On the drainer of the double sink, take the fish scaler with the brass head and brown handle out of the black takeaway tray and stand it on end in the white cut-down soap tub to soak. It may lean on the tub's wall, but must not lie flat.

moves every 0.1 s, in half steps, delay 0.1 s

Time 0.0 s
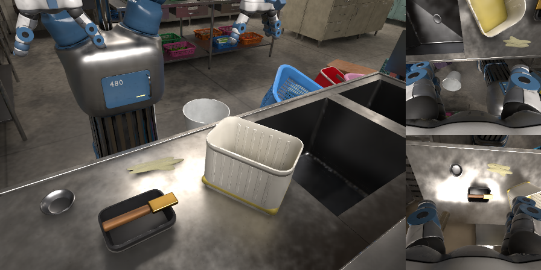C537 R431544382500600500586500552114t500428616i515570617m485570617e386465440 L538551437500600500414500448115t500572616i515429617m485429617e500473500

hold
R500502500 L500502500
R500512500e500514500 L500512500e500514500
R498526502e500528500 L500526502e500528502
R498538502e500538500 L500538502e500538500
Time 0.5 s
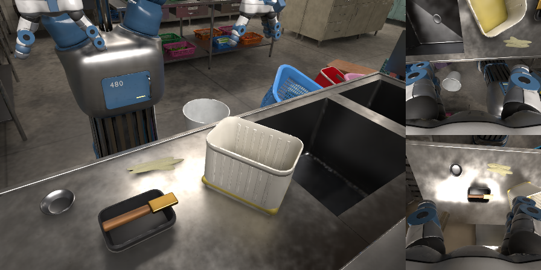C537 R431546382500600500586500552114t500428616i515570617m485570617e386466440 L538553437500600500414500448115t500572616i515429617m485429617e500474500

R500546500e500540498 L500544500e500540498
R500550500e502542498 L498548500e502542498
R500544500e500540500 L498544500e500540500
R500538502e500540500 L500540502e500540500
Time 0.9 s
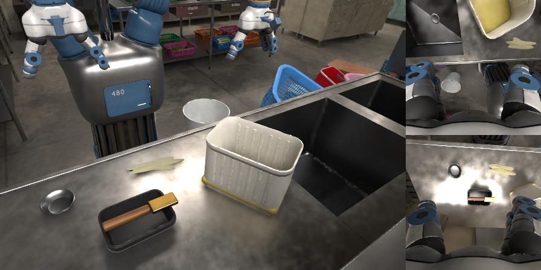C537 R431557382500600500586500552114t500428616i515570617m485570617e386475439 L538564437500600500414500448115t500572616i515429617m485429617e501483500

R498536502e500540500 L500538502e500540500
R498538500e500540500 L500538502e500540500
R500540500e500540500 L500538500e500540500
R500540500e500540500 L500538500e500540500
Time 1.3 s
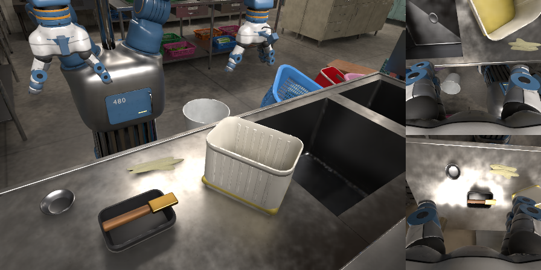C537 R431565382500600500586500552114t500428616i515570617m485570617e386484439 L538572437500600500414500448115t500572616i515429617m485429617e501492500

R500538502e500540500 L500538500e500540500
R500538502e500540500 L500540502e500540500
R500538500e500540500 L498540502e500540500
R500538500e500540500 L498538500e500540500
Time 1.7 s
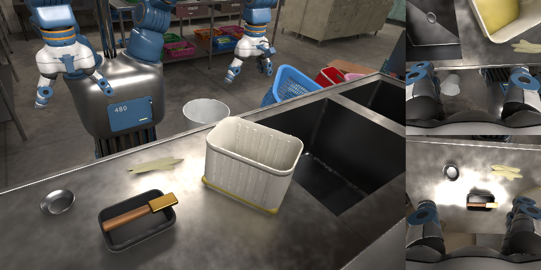C537 R431574382500600500586500552114t500428616i515570617m485570617e386493439 L538582437500600500414500448115t500572616i515429617m485429617e501501500

R500538500e500540500 L500536500e500540500
R498532502e498538502 L500532502e498538502
R498520502e498532504 L500520502e498530504
hold
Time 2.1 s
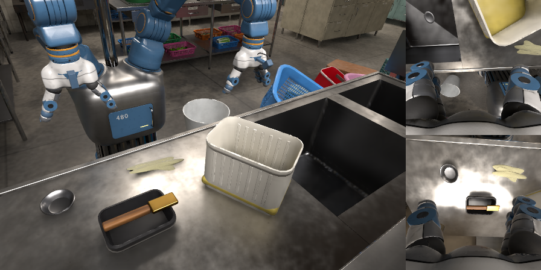C537 R431582382500600500586500552114t500428616i515570617m485570617e386501440 L538589437500600500414500448115t500572616i515429617m485429617e500510500

R500500500 L500500500
hold
hold
hold
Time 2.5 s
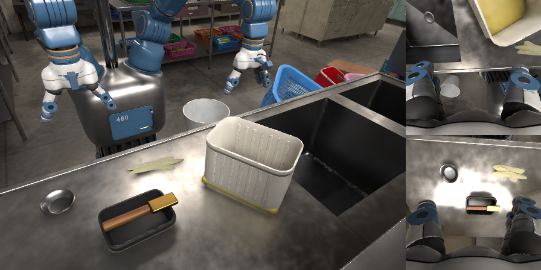C537 R431582382500600500586500552114t500428616i515570617m485570617e386503440 L538589437500600500414500448115t500572616i515429617m485429617e500511500

R502504498500504500500t500501500i500497500m500497500 L504500508
R504508494500510500500t500508500i500492500m500492500 L510500514
R508512486500518500500t500512500i500488500m500488500 L518500518
R513516480500526500500t500511499i500489499m500489499 L521500521
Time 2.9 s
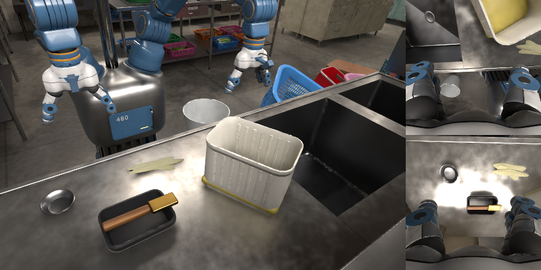C537 R432583381500600500588500547110t500432617i515565618m485565618e387504439 L539589439500600500414500448115t500572616i515429617m485429617e501511501

R515522476498532500500t500510499i500490499m500490499 L517500520
R517526472498534500500t500511499i500489499m500489499 L512500516
R517526472500536500500t500512500i500488500m500488500 L508500510
R517524470500538500500t500512500i500488500m500488500
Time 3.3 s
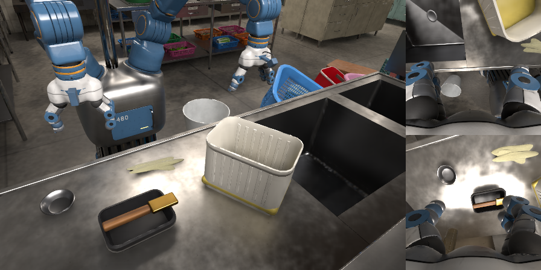C537 R435588375500600500597500524085t500445616i515553617m485553617e392507435 L543590443500600500414500448115t500572616i515429617m485429617e501511503

R517524470498536500500t500502500i500499500m500499500
R517524470498536500500t500507500i500494500m500494500
R517524472498536500500t500502500i500498500m500498500
R517526472498536500500t500505500i500495500m500495500
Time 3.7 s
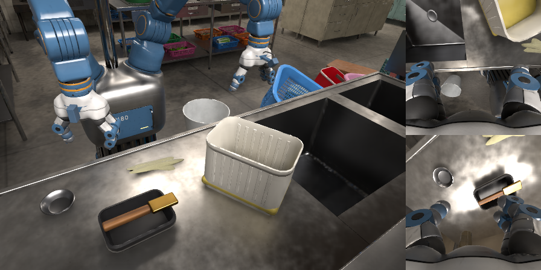C537 R439594369499600499600501495070t500453616i515546617m485546617e399513431 L543590443500600500414500448115t500572616i515429617m485429617e501511503

R517526470498536500500t500504500
R517524470500538500500t500513498i500490499m500490499
R517524472500538500500t500502500i500499500m500499500
R517524472498536500500t500510498i500492499m500492499
